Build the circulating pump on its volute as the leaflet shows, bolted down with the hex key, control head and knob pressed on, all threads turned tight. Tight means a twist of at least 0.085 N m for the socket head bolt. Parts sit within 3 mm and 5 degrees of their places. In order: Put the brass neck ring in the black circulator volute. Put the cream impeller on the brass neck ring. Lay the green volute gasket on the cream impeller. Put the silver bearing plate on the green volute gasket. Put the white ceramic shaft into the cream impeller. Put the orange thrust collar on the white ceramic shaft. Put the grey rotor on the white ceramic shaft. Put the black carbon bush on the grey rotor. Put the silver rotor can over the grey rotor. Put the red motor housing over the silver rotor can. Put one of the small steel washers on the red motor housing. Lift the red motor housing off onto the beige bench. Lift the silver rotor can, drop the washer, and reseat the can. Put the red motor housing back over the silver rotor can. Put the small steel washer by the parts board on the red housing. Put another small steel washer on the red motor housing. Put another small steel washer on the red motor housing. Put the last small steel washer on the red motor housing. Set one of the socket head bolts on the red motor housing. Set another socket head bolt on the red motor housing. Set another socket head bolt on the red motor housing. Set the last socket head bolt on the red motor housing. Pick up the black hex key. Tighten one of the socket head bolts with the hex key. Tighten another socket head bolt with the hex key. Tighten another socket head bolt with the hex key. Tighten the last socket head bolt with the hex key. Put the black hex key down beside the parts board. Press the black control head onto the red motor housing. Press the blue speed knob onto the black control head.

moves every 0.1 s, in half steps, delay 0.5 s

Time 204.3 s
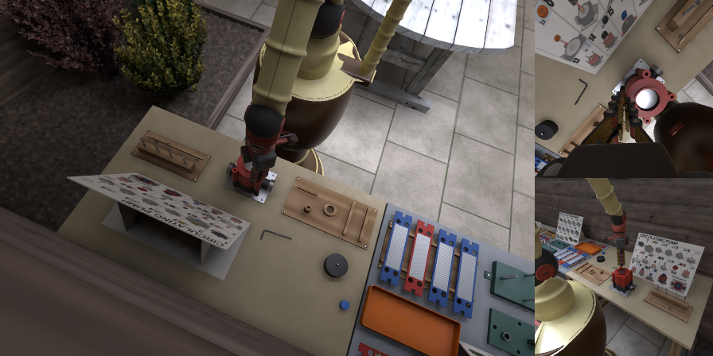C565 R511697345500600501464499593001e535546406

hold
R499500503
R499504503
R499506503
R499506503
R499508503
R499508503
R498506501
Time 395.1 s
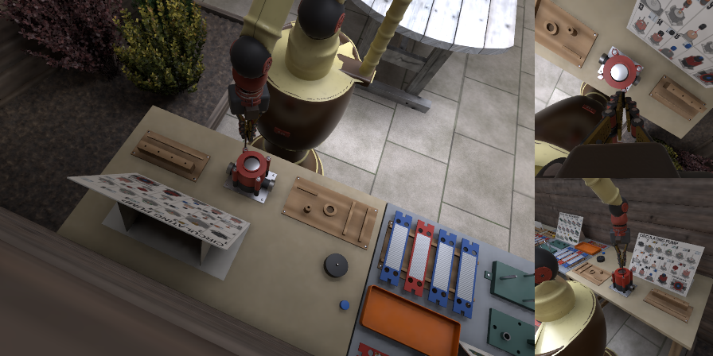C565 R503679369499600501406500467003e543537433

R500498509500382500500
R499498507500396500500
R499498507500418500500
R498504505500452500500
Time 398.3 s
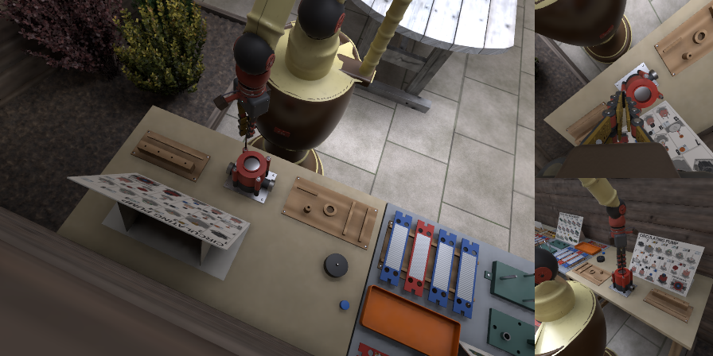C565 R504680371499600499554500416003e544537435

R499504498500614500500
R498504496500622500500
R496504497500624500500
R495504498499624498500
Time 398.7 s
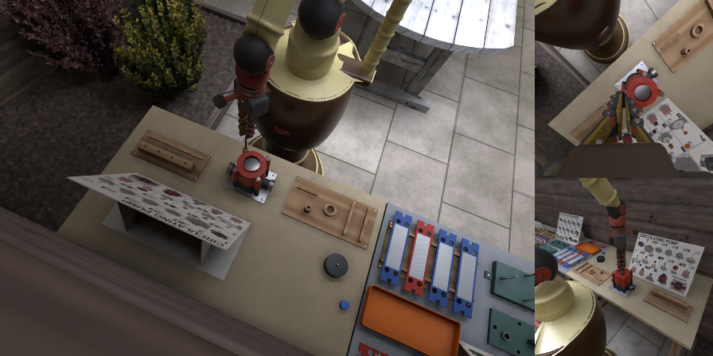C565 R504680371499600499542500409003e544537434

R494504501499624498500
R494504501500624500500
R494504501501624502500
R493504504500624500500
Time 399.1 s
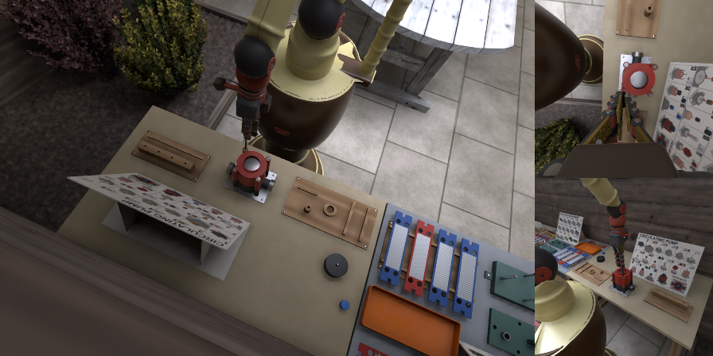C565 R504680370499600500464500407003e543537433

R492504506500624500500
R492504506500626500500
R493504508500626500500
R494504510500624500500
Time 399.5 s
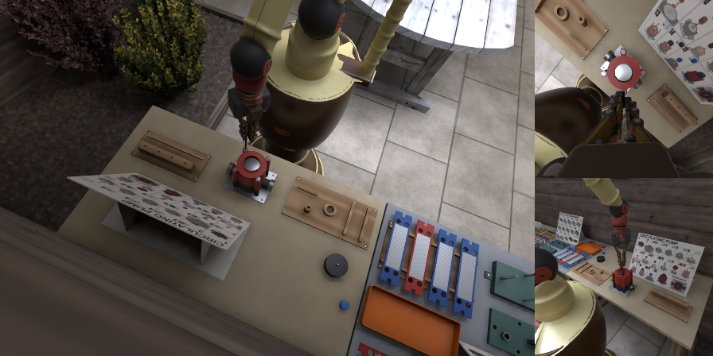C565 R503680369500600501405500469003e542537432

R496504509500624500500
R497504511501624502500
R498504510501624502500
R499504512500624500500
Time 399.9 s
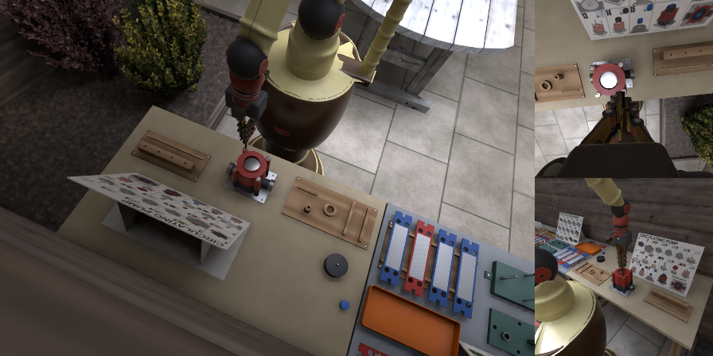C565 R502680369501600501416500555003e541537431

R501504511500626500500
R503504510502626499500
R503504510502624499500
R504504507502624499500
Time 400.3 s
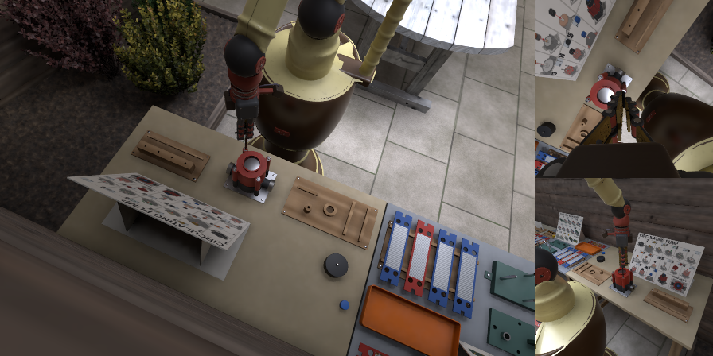C565 R501680370501600500489500599003e541537432

R506504506500622500500
R506504506500606500500
R505504504500584500500
R502504504502550499500
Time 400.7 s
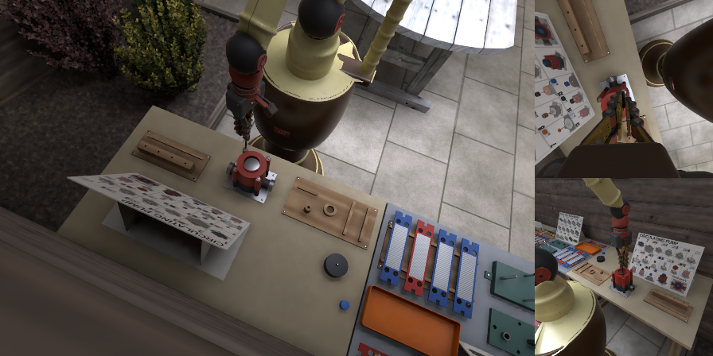C565 R501680371501600499571500571003e542537433

hold
hold
hold
R500494504500494500500
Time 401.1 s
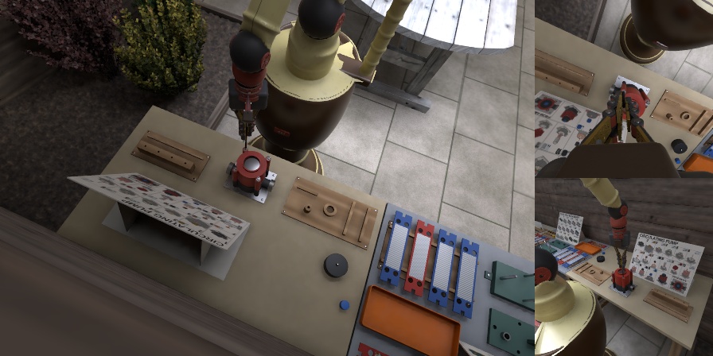C565 R502681372500600498600500499003e543537434

R498488505500482500500
R497486504502458499500
R496492502501434502500
R496498500501408502500
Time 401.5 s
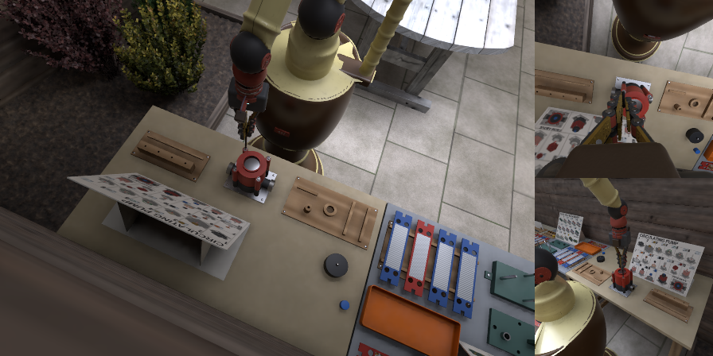C565 R503681372500600498599500484003e543537434

R494498501500388500500
R493496499500380500500
R495498498500380500500
R497498499500380500500
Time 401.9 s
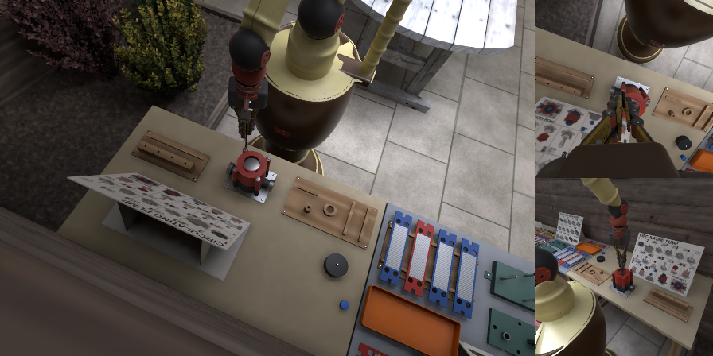C565 R502679372500600499600500505003e544536435

R498498496500378500500
R498498496501378502500
R500498496501378502500
R503498496500378500500
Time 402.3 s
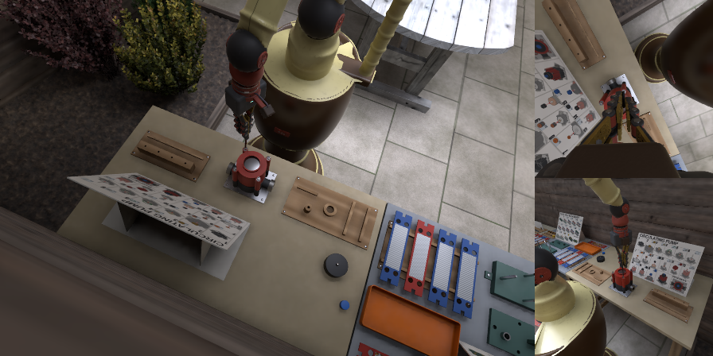C565 R501679372501600499566500575003e543536434

R503498496500380500500
R504498498500380500500
R504498500500378500500
R506498499500378500500
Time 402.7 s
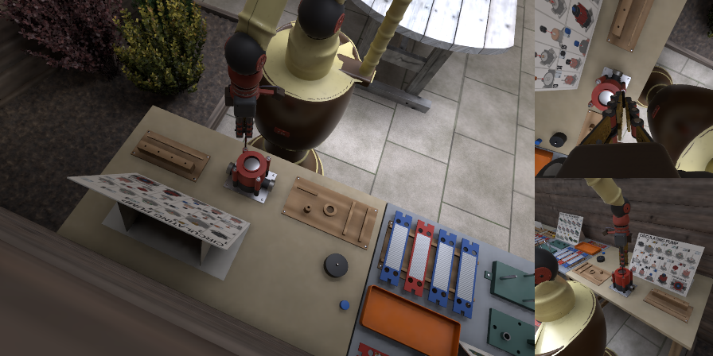C565 R501679371501600500485500599003e542537433

R507498501500378500500
R505498502501378502500
R505498504500378500500
R506498506500380500500
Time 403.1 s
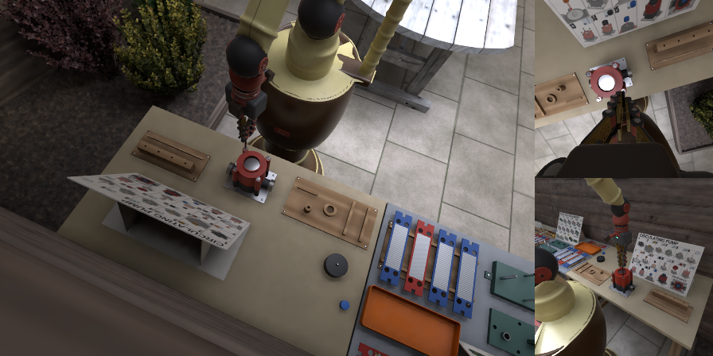C565 R501679369500600501414500552003e542537432

R504498507500380500500
R504498507500378500500
R502498508500378500500
R500498509500378500500
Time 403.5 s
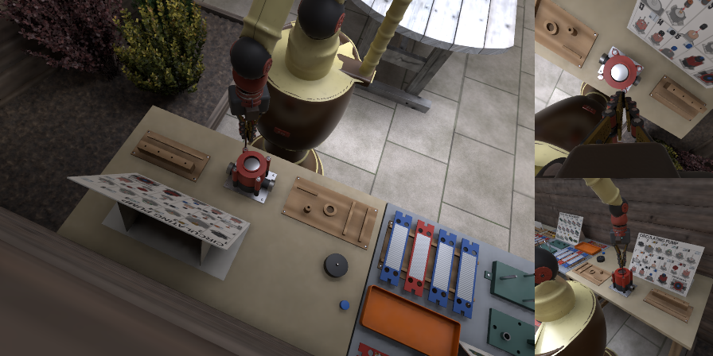C565 R503680369499600501406500467003e542537432

R500498509500382500500
R499496507498396501500
R498498505498418501500
R498502505500452500500
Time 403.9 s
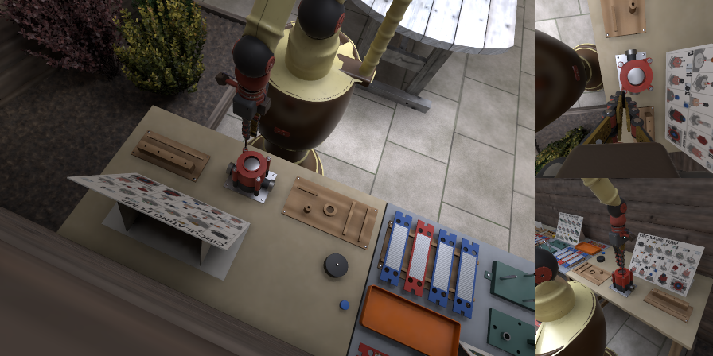C565 R504680370499600500465500406003e543536433

R500508504
hold
hold
R499502503
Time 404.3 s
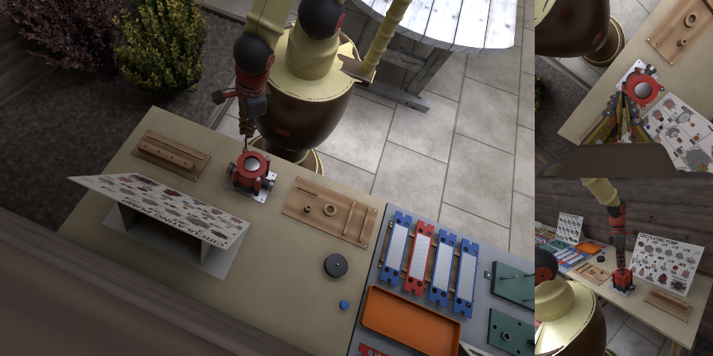C565 R504680371499600499542499409003e544536434

R499500503
R501500502
hold
hold
R502500504
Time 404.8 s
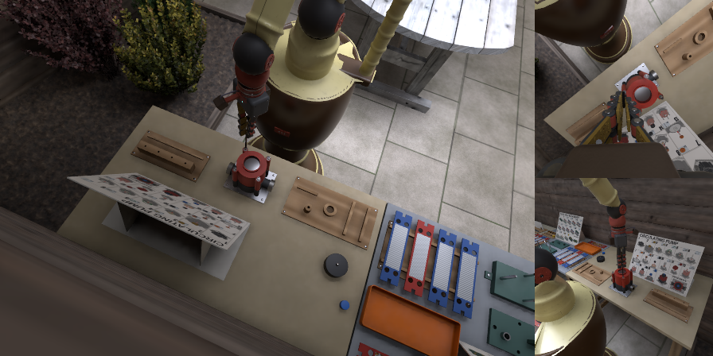C565 R504680371499600499554500416003e543536434

hold
R501500506500500500500
R498500505
hold
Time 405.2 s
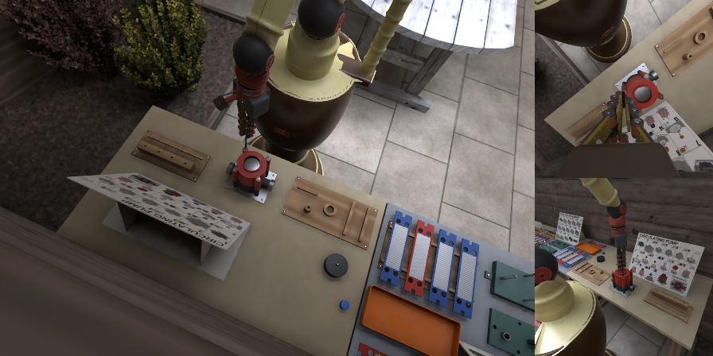C565 R504680371499600499554500416003e543536434

R496500502
hold
R497500499
R500500500
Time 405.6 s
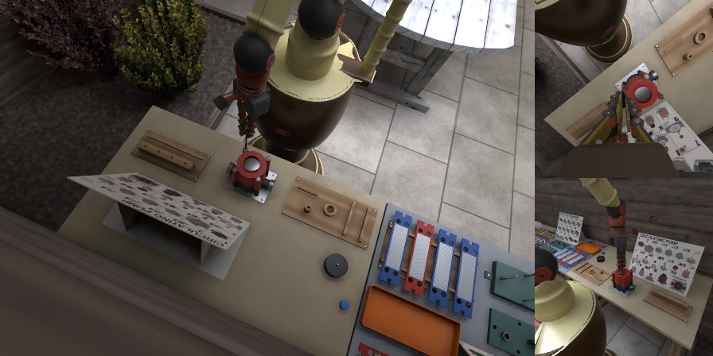C565 R504680372499600499555500416003e544536434

R503498501
hold
R502498504
R501498506
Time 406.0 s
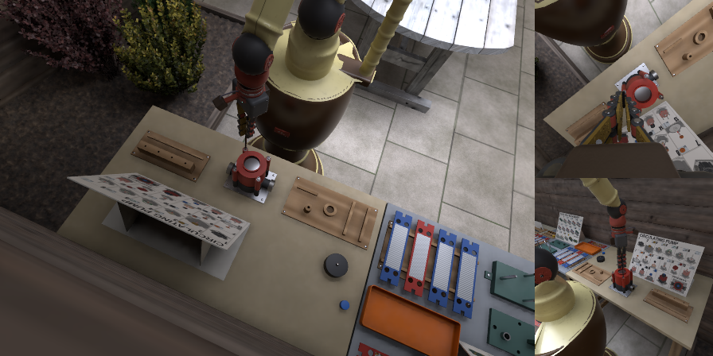C565 R503680371499600499554500416003e543536434

R500500504
R500502504
R500504504
hold
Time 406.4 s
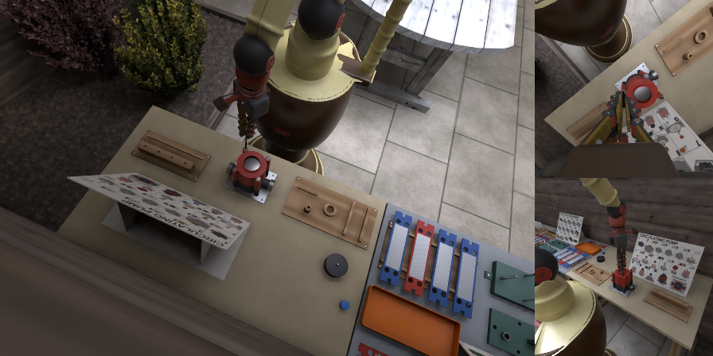C565 R504680371499600500554500416003e543536434

hold
R501498502500532500500
R500498500500566500500
R501498497501594497500
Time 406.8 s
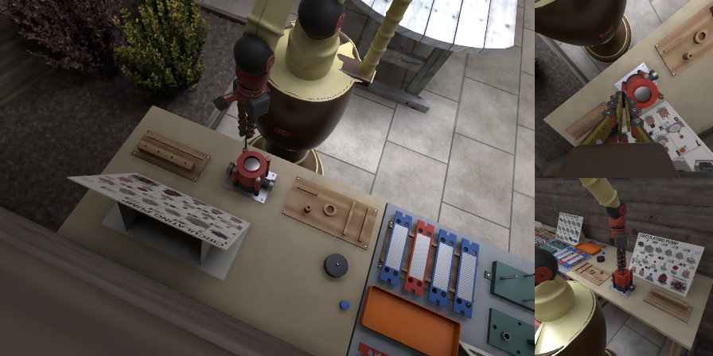C565 R504681371499600499554500416003e543536434

R498498496501610497500
R498498496500620500500
R498498496500624500500
R496498497500624500500
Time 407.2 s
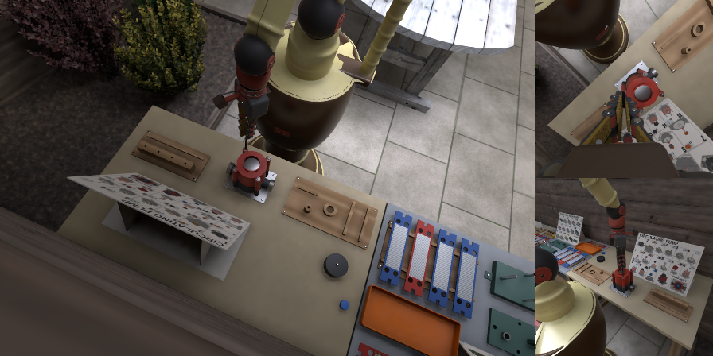C565 R504681371498600499541499409003e543536434

R495498498499624498500
R493498499499624498500
R492498502500622500500
R492498502500622500500
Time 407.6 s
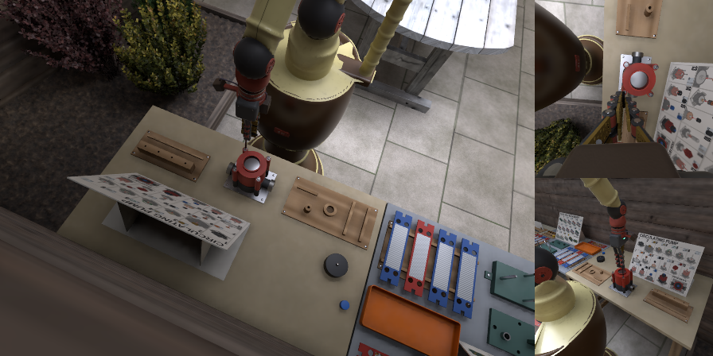C565 R504681370499600500463500407004e543537432

R493498504500624500500
R494498506500624500500
R494498506500622500500
R495498507500622500500
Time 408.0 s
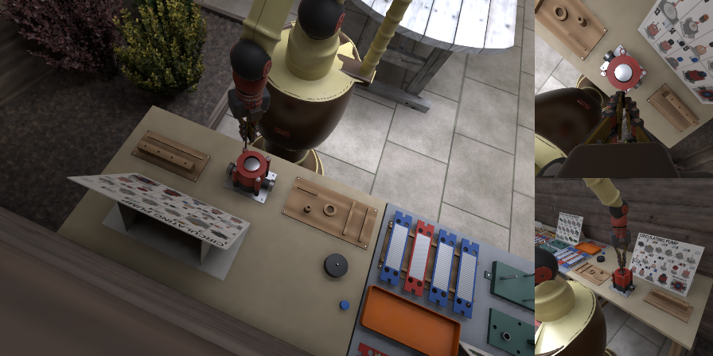C565 R503681369500600501405500470003e542537431

R496498509500624500500
R496498509500624500500
R498498510502622499500
R498498510502622499500
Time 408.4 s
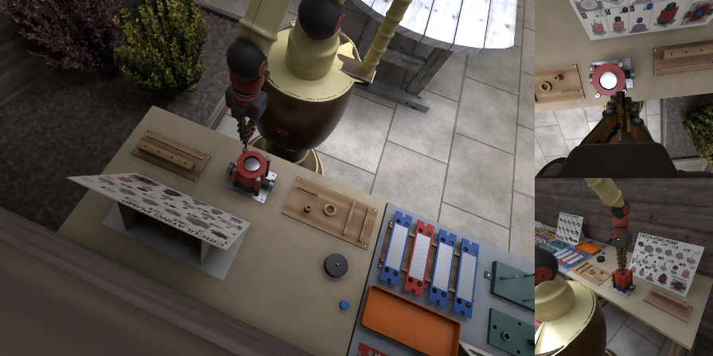C565 R502681369501600500417501555003e541537431

R500498509502624499500
R503498510501624502500
R505498509501622502500
R504498507502622499500
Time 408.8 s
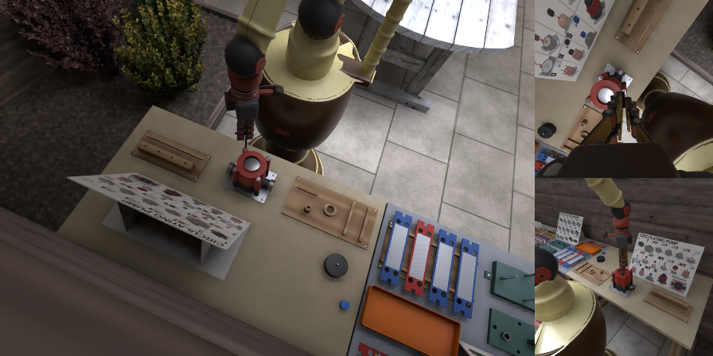C565 R501681370502600499490501600003e541537431

R503498505502620499500
R505498504502606499500
R505498504500584500500
R502498504500548500500
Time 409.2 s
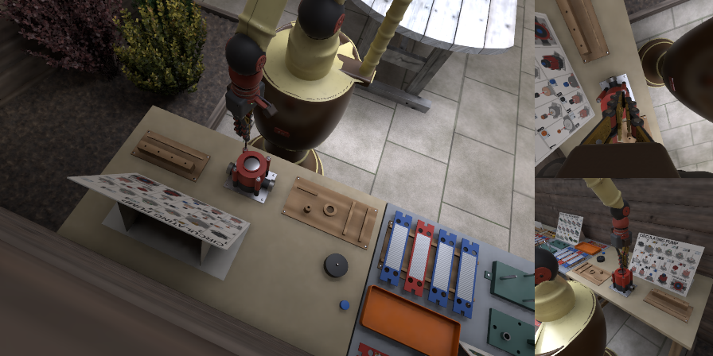C565 R501681371501600498571501570004e542537432

hold
R499498503
hold
hold
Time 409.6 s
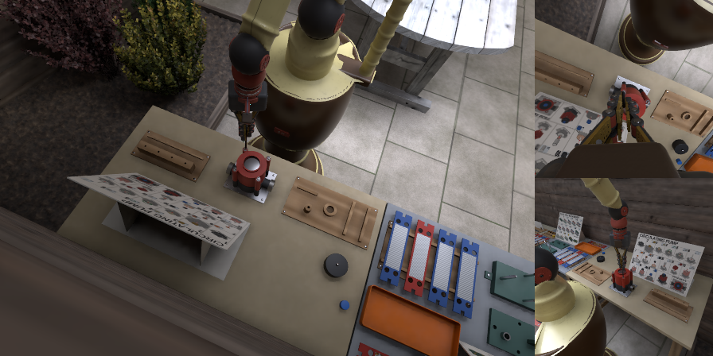C565 R502681372500600498600500498003e542536433

R500492504500494500500
R499486503500484500500
R497486504502462499500
R496492502503436501500
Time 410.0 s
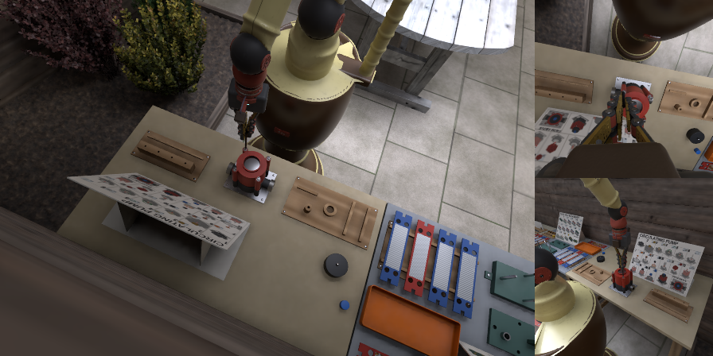C565 R503681372500600498599500484003e543536434

R496498500501408502500
R495500498500388500500
R493498499500380500500
R495496498500380500500
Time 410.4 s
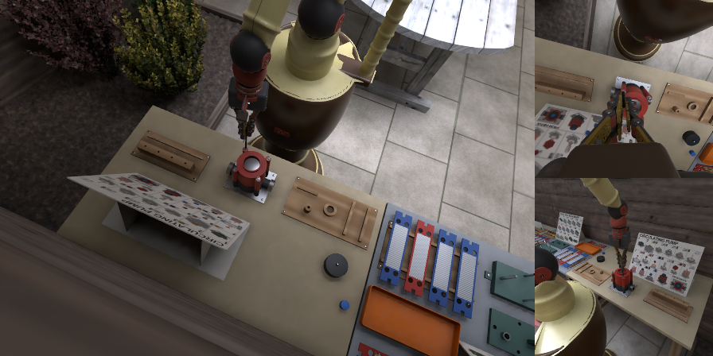C565 R502680372500600498600500492003e543536434

R496496497500380500500
R498498496500378500500
R498498496500378500500
R501498497500378500500
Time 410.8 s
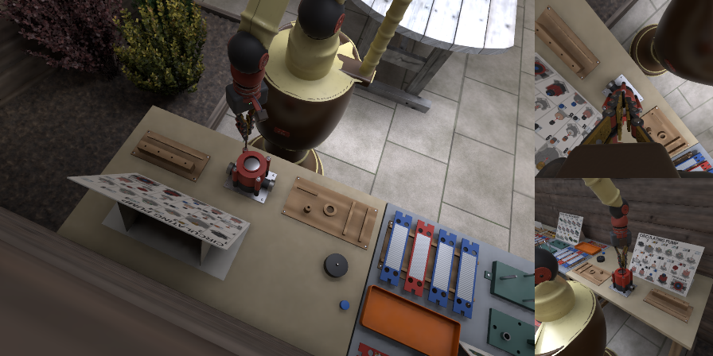C565 R502680372501600499582500558003e542536433

R501496497500378500500
R503496496500378500500
R504498498500378500500
R506498499501378502500
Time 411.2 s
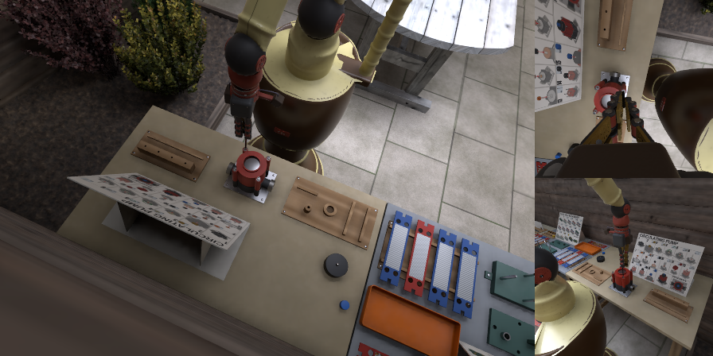C565 R501680371501600500508500600003e542536432

R506498499500378500500
R505496502500378500500
R505498504500378500500
R505498504498378501500
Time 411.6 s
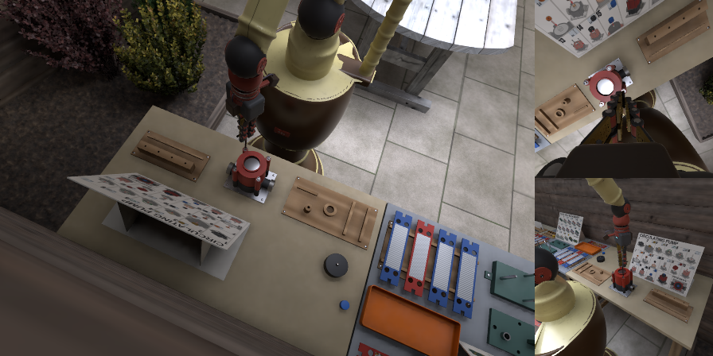C565 R501680369501600501429500570003e541536431

R505498504500378500500
R506496506500378500500
R504496507501378502500
R502498508500378500500
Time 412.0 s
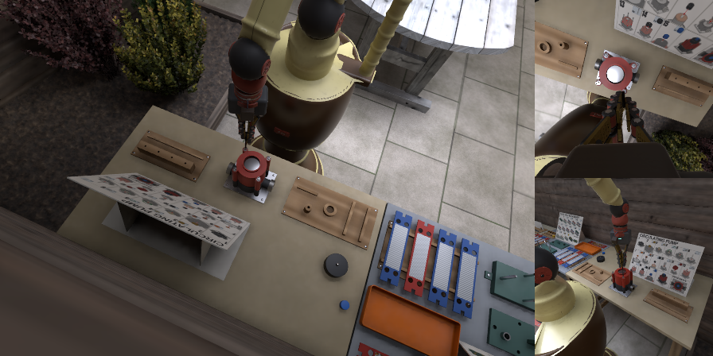C565 R502680369500600501401500489003e541536431

R502498508500378500500
R499498507500382500500
R499496507500396500500
R499498507500418500500
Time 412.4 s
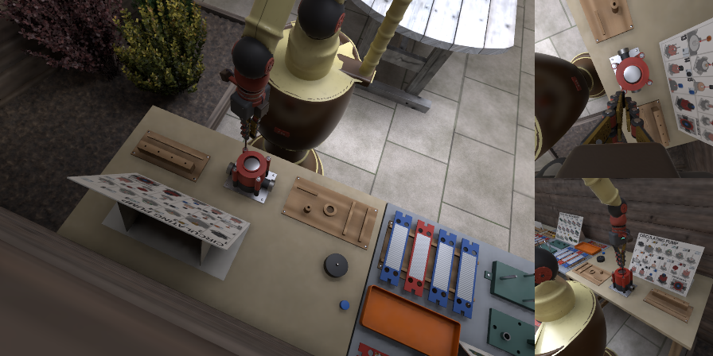C565 R504680370499600501445500417003e542536432

R498502505500452500500
R499508503
hold
R500502504500500500500
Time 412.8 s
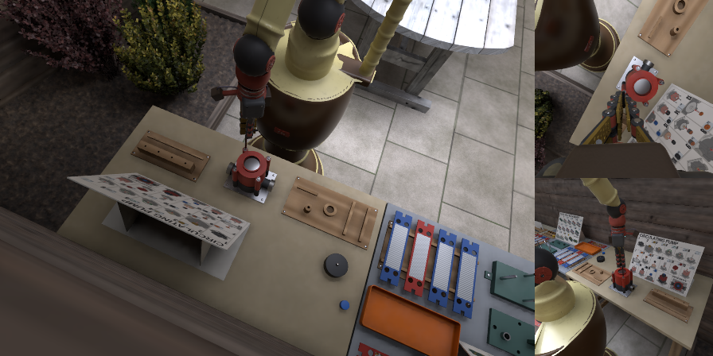C565 R504680371499600500527500404003e543536433

hold
hold
R501498502500532500500
R502498499500566500500
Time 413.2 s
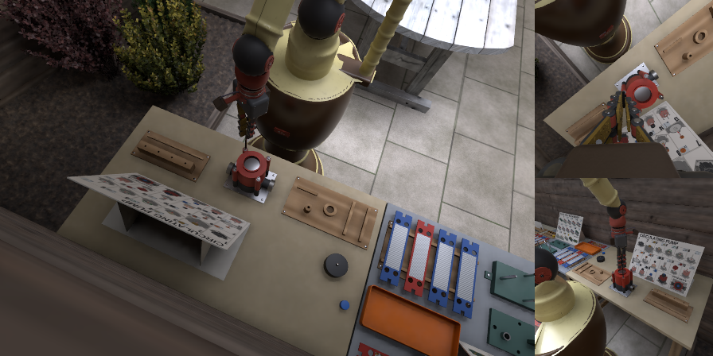C565 R504681371499600499554500416003e543536433

R501498497500594500500
R500498496500612500500
R497498495499620498500
R495498496499622498500
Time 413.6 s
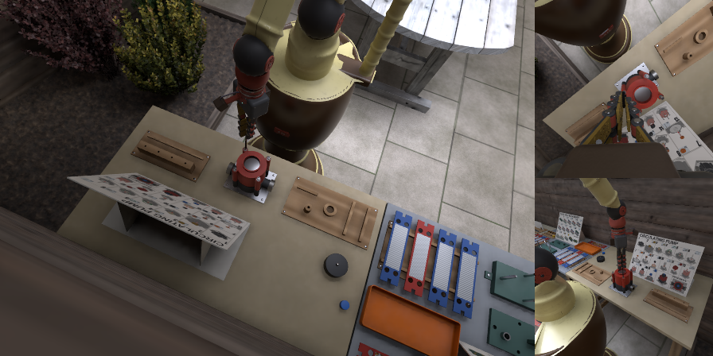C565 R504681371499600499552499415003e543536433

R495498498499624498500
R495498498498624501500
R493498499498624501500
R494498501500622500500
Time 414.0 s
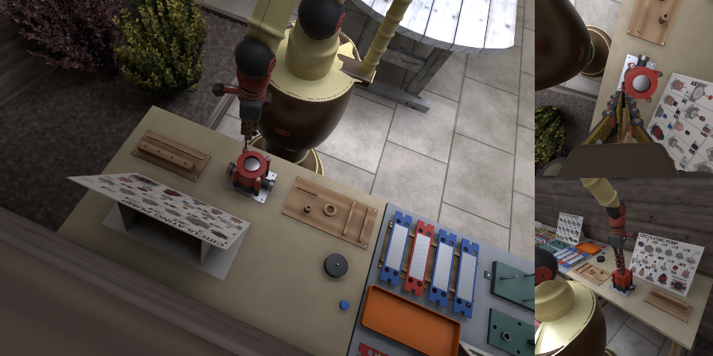C565 R504681370498600500484500401003e543536432

R492498502500622500500
R493498504500624500500
R494498506500624500500
R494498506500622500500
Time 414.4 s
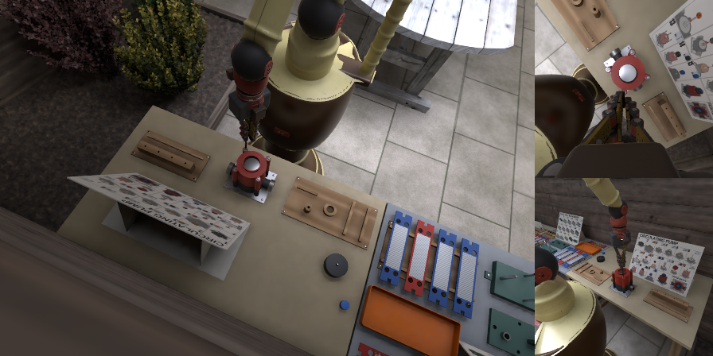C565 R503681369499600501413500450003e542536431

R495498507500622500500
R496498509500624500500
R497498508501624502500
R498498510501622502500
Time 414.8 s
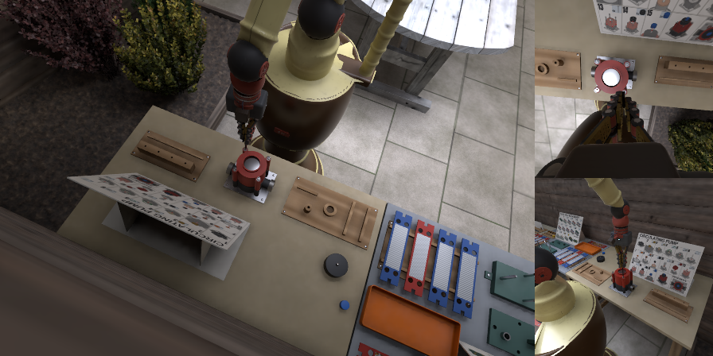C565 R502681369501600501407500536003e541537430

R500498509500622500500
R500498509500624500500
R502498508500624500500
R504498507500622500500
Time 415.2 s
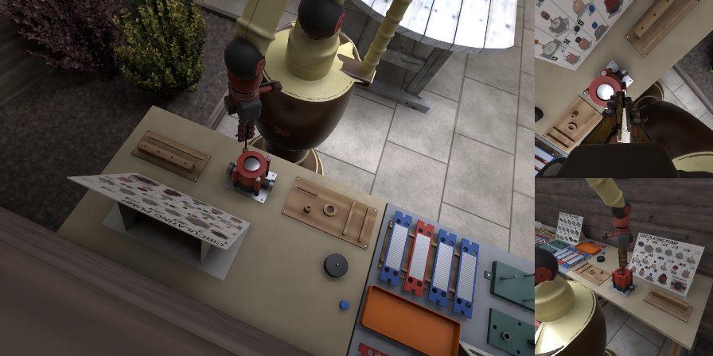C565 R501681370502600500469500595003e540537430

R504498507500622500500
R506498506500620500500
R505498504500606500500
R504498503500584500500
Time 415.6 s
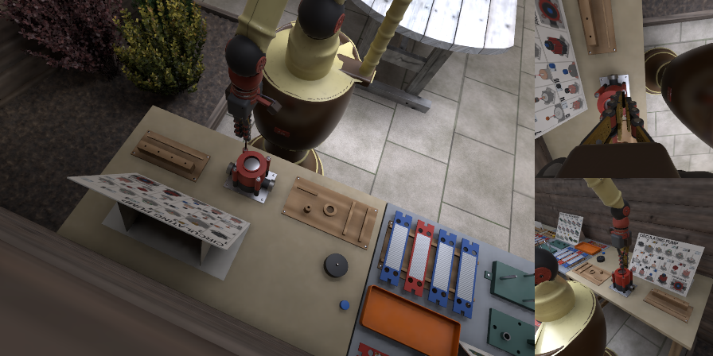C565 R501682371501600499554500584003e541536431

R502498504502548499500
R499498503502518499500
hold
R500498504500500500500
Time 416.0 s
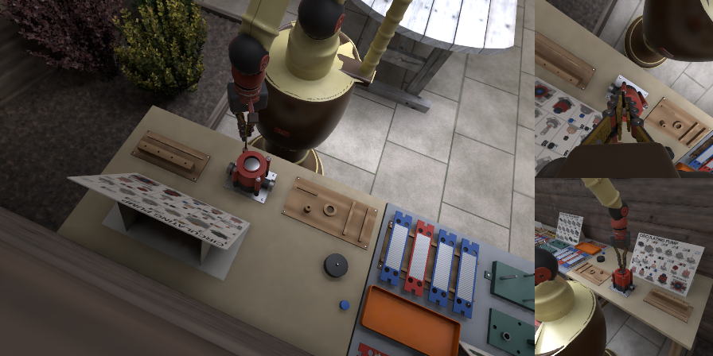C565 R502682372500600498599500513003e542536433

hold
R499496503500498500500
R499492503502492499500
R499488503502482499500
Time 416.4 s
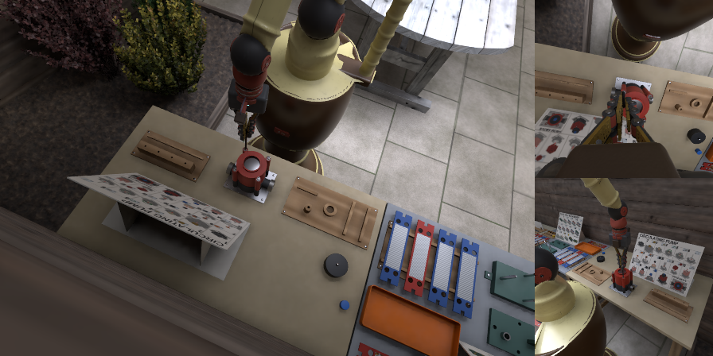C565 R503682372500600499599500483003e542536433

R497488504500460500500
R496492502500434500500
R496496500500408500500
R493498499501390502500
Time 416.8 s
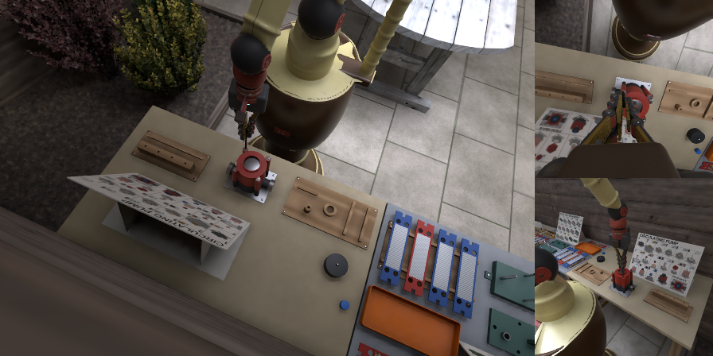C565 R503682372500600498599500484003e542536433

R493498499500382500500
R495498498500378500500
R496498497500378500500
R498498496500378500500
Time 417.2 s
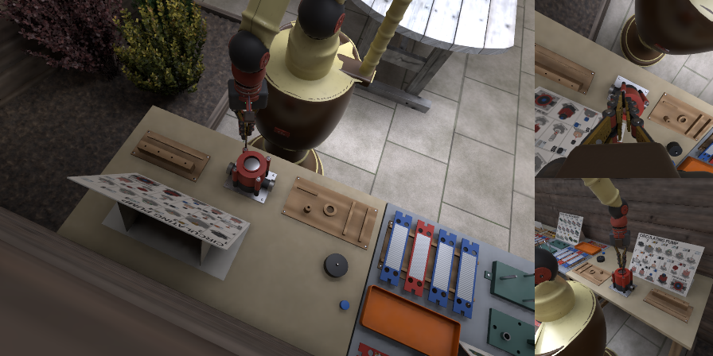C565 R502680372501600499598500520003e543536434

R500498496500378500500
R501496497500378500500
R501496497500380500500
R504496498500380500500
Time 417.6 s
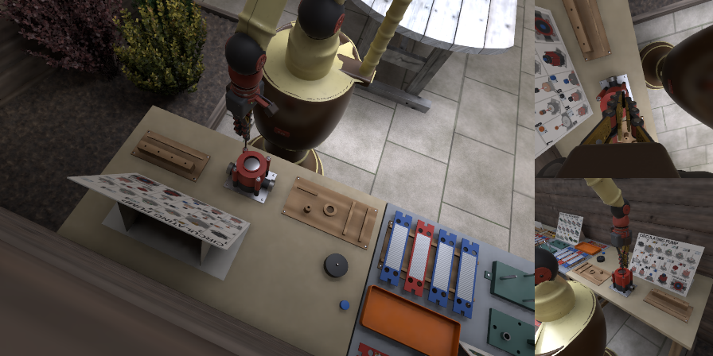C565 R501680371501600500549500587003e542536432

R504498498500378500500
R506498499500378500500
R506498499500378500500
R505498502498378501500
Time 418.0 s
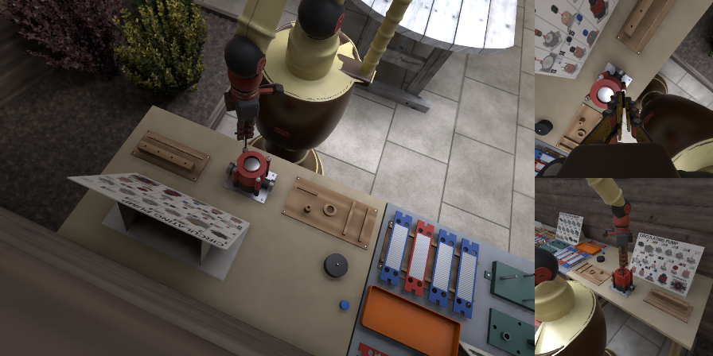C565 R501680370501600501464500593003e541536431

R506496503498378501500
R505496504500378500500
R505496504501378502500
R505498504501378502500
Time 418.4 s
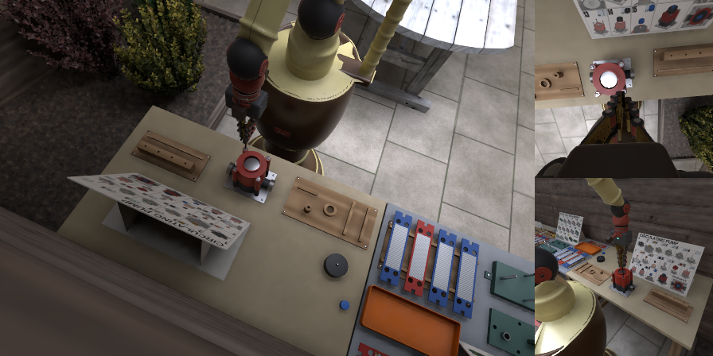C565 R502680369500600501405500533003e541536430

R504498507500378500500
R502498508500380500500
R500498509500380500500
R500498509500382500500
